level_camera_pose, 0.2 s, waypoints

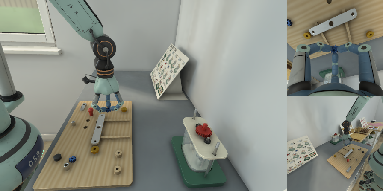R -126 363 514, 0 100 2, 74 -1 68, 17, tips 0 -19 132, 14 7 132, -13 7 132. Base. Camera 492, 2 49 87, 100 -4 0
R468591378500600502574499568017t500500500i500500500m500500500 B500500500

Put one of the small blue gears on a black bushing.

R480588373501600500560499580002t500506497i490494493m510495493
